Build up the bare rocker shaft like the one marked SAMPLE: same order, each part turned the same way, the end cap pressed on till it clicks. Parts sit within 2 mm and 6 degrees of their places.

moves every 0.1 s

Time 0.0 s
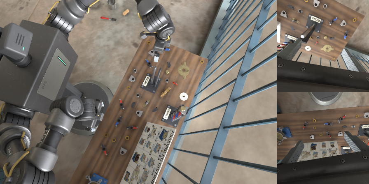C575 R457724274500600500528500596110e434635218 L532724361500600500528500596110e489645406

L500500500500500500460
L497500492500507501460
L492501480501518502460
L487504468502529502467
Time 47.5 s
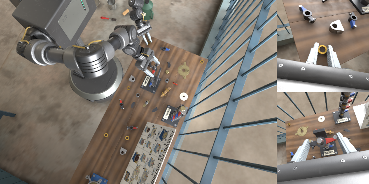C575 R529745342561574471458500409073e465658318 L525812422543564436417500445023e510731518

R500531500493500485500
R500538500496500491500
R500544499
R500551499500500500500e512540505
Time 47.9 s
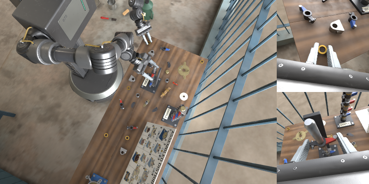C575 R529761342571562467458500409073e472672324 L525812422543564436417500445023e510731518

R500553500501500501500e509546498
R500553500501500502500e505552490
R499547499e501553485
R499537499501500501500e498541487
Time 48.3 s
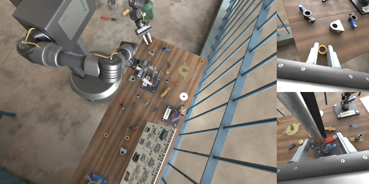C575 R529783342570563467458500409072e475693322 L525812422543564436417500445023e510731518

R499526500e497528492
R499516500e499517494
R500507500e498510496
Re499502499
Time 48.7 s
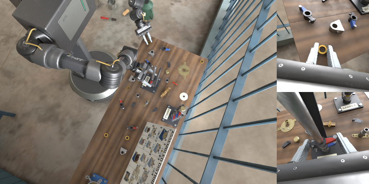C575 R529791342570564468458500409072e474702319 L525812422543564436417500445023e510731518

hold
hold
R500500500500500500510 L500486500
R498499500500500500508 L500471497
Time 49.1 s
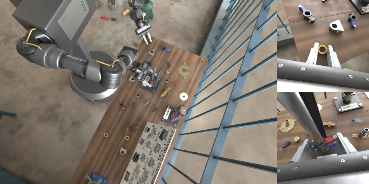C575 R529791342570564468458500409072e474702319 L525810422543564436417500445023e510730518

R490492504 L499463487e509480498
R482483507 L498461475
R479477507500499500500e503483507 L497459461500499500500
R479474502500498500500e501475505 L496458454
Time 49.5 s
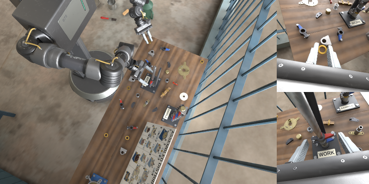C575 R523785344570564469459501409080e474698321 L524793412543564436417500444023e516722514

R480466489499495500500 L496456451501499501500
R479458476499491501500 L496454451501499501500
R479452467500490501500 L496453452e530429418
R478449464501489500500 L495452453501498500500e518416407
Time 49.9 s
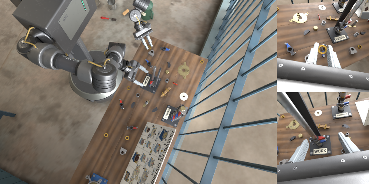C575 R514768336573564476469499405080e468682307 L523774391543564436418499443023e530703487

R478449465500488500500 L497451456e502410408
R478449466500488500500 L498451457501498500500e486415419
R479447467500488500500 L498449458501498500500
R479448467500488500500 L496450459501498500500
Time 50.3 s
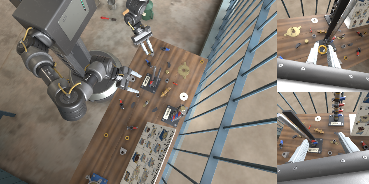C575 R505746321576564488485499401080e439670276 L522753372545564438419500441023e527669454

R479449467501488500500 L496451459
R480451468501488500500 L497456462500498500500
R482457469500488500500 L498465470
R483464471500488500500 L499474479e485480488
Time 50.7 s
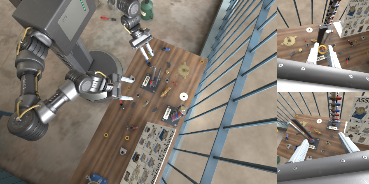C575 R497726307576565502503500400080e404670260 L521734356546564439420500439023e517652441

R486476476500489500500 L500486490
R488487481500490500500
R493501488500492500500
R497510494500494500500
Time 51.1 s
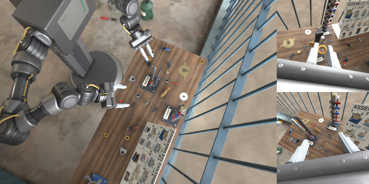C575 R492720298575565513517499402080e388676256 L521731353546564439420500439023e515649440

R499509498
R500503499
hold
hold
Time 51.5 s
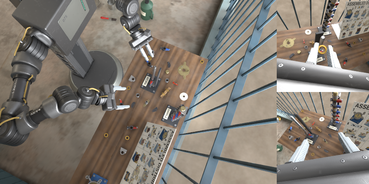C575 R491722298575565515520499402080e387678255 L521731353546564439420500440023e515649440

L509503489500500500504
L518506477
L520507475
L516506479500499500500
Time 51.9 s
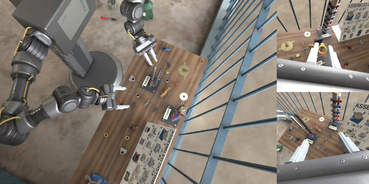C575 R491722298575565515520499402080e387678256 L527733346546565439420500439023e516654437

L508506488
L502507497
L499513501
L500521501
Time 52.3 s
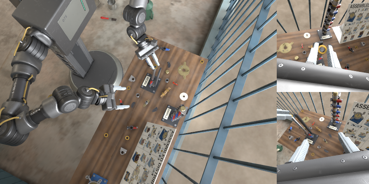C575 R491722298575565515520499402080e387678256 L529737343547564440421500439023e517658434

L500534500e506522492
L500547500e508531490
L499553500e510540490
L500555501e510544492
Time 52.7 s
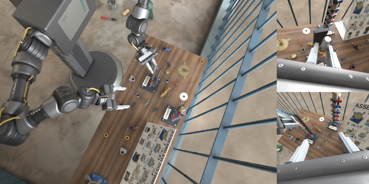C575 R491722298575565515520500402080e387678256 L529755343547565440421500439023e521670430

L500557500e508546493
L500557500e508551498
L499550500e508552502
L499543501
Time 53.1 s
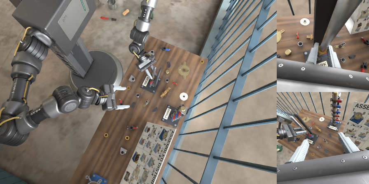C575 R491722298575565515520499402080e387678256 L529778343547565440421500439023e524692428

L500529501
L500517501e502519504
L499508501
hold
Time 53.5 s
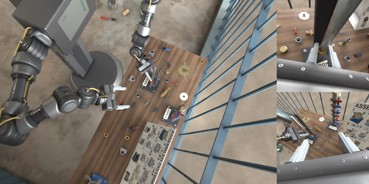C575 R491722298575565515520500402080e387678256 L529787343547564440421500439023e525701430

hold
hold
R499515508500499500461 L500500501500500500510
R499532516500497500500e507511498 L499499502500500500508
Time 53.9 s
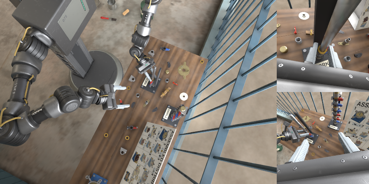C575 R491727300575565516521500402075e387679255 L529787344547564439421500439033e525701430

R499547523500496500500e513517498 L494493508
R499556528500495500500e516524497 L490485515500501500500
R498561531501495500500e521531498 L487483520500503501500
R498562532501495499500e522535499 L490487524501506501527
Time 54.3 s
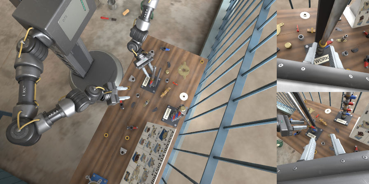C575 R491750312573565521527500404041e395688255 L524782350545565438419499441031e526697434

R498562531500495499500e522541501 L495500534504515502500e516497549
R498562531500495500500e521546504 L502512542506526503500e519514576
R499561532500495500500e520548507 L506520550506534503500e514527591
R499561532500495500500e519550510 L509523555506538502500e505522583
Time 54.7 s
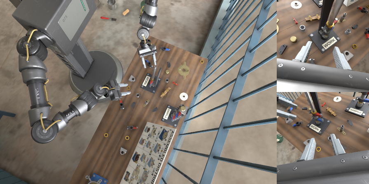C575 R490777325571565526534500406041e404706256 L525787369516572432403500477058e532700461

R499560529500495499500e517549512 L508524557507539501500e498513564
R498555526501496499500 L507523555508539500500e497503540
R498544520501497499500 L507523552508537499500e497501524
R499531515500497500500 L507521548507533499500e498504513
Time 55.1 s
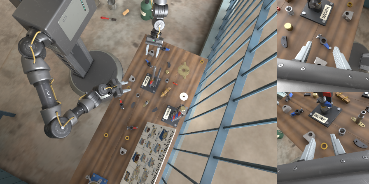C575 R489798335570564531539501408041e411725262 L528797391482579441405501531058e531703481

R500516509 L506517540505527499500e499503505
L504513529504520499500e501502497
L502506514503511499500
R499500499 L500502504
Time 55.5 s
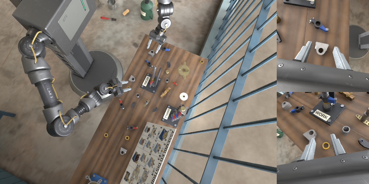C575 R489801337570565531541500409041e412728263 L529801402470582451415500553058e531704482

hold
hold
R500511500 L501512501500499500500
R500522500 L501523500
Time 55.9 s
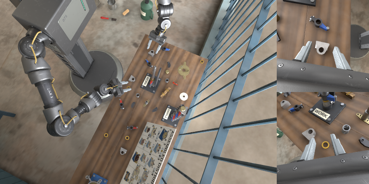C575 R489804336570565531541500409041e412729264 L529805402470582451415500552058e531705482

R500525500 L500525500
R501520499500501499500 L500521500
R500513499 L500514500
R499507501500500500460 L500507500500500500460
